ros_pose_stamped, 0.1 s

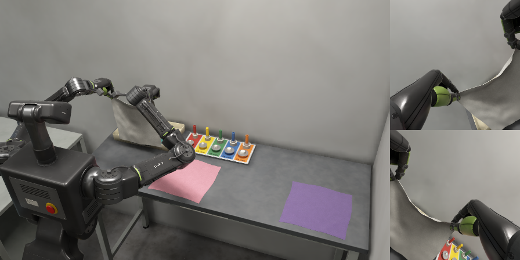R 579 -102 299, 41 7 -91, 90 13 41, 0, tips 14 44 125, 16 56 127, 6 45 63, -10 43 56, -22 42 51. L 580 103 298, 42 -6 -91, -90 12 -42, 0, tips 15 -44 125, 16 -58 127, 6 -45 63, -10 -43 56, -22 -42 51. Base. Camera -717 -863 1172, 76 32 -57, 36 -93 -5
right_pose: {position: {x: 0.5789, y: -0.1015, z: 0.2992}, orientation: {x: 0.638, y: 0.741, z: 0.161, w: 0.135}}
right_gripper: {position: 0.0000}
right_thumb: {thumb_x: 0.0141, thumb_y: 0.0440, thumb_z: 0.1253}
right_index: {index_x: 0.0158, index_y: 0.0564, index_z: 0.1266}
right_middle: {middle_x: 0.0063, middle_y: 0.0452, middle_z: 0.0631}
right_ring: {ring_x: -0.0101, ring_y: 0.0428, ring_z: 0.0557}
right_little: {little_x: -0.0218, little_y: 0.0417, little_z: 0.0508}
left_pose: {position: {x: 0.5801, y: 0.1030, z: 0.2975}, orientation: {x: -0.645, y: 0.734, z: -0.163, w: 0.141}}
left_gripper: {position: 0.0000}
left_thumb: {thumb_x: 0.0148, thumb_y: -0.0438, thumb_z: 0.1252}
left_index: {index_x: 0.0158, index_y: -0.0576, index_z: 0.1267}
left_middle: {middle_x: 0.0064, middle_y: -0.0447, middle_z: 0.0634}
left_ring: {ring_x: -0.0104, ring_y: -0.0433, ring_z: 0.0557}
left_little: {little_x: -0.0218, little_y: -0.0418, little_z: 0.0511}
base: {forward: 0.0000, left: 0.0000, turn_left: 0.000}

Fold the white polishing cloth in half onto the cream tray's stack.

right_pose: {position: {x: 0.5781, y: -0.1017, z: 0.2999}, orientation: {x: 0.638, y: 0.740, z: 0.162, w: 0.136}}
right_gripper: {position: 0.0001}
right_thumb: {thumb_x: 0.0162, thumb_y: 0.0625, thumb_z: 0.1186}
right_index: {index_x: 0.0189, index_y: 0.0380, index_z: 0.1197}
right_middle: {middle_x: 0.0063, middle_y: 0.0451, middle_z: 0.0628}
right_ring: {ring_x: -0.0103, ring_y: 0.0431, ring_z: 0.0554}
right_little: {little_x: -0.0214, little_y: 0.0417, little_z: 0.0508}
left_pose: {position: {x: 0.5793, y: 0.1034, z: 0.2983}, orientation: {x: -0.645, y: 0.734, z: -0.163, w: 0.141}}
left_gripper: {position: 0.0002}
left_thumb: {thumb_x: 0.0169, thumb_y: -0.0625, thumb_z: 0.1182}
left_index: {index_x: 0.0190, index_y: -0.0387, index_z: 0.1197}
left_middle: {middle_x: 0.0063, middle_y: -0.0446, middle_z: 0.0632}
left_ring: {ring_x: -0.0106, ring_y: -0.0437, ring_z: 0.0554}
left_little: {little_x: -0.0213, little_y: -0.0418, little_z: 0.0512}
base: {forward: 0.0382, left: 0.0027, turn_left: -0.001}
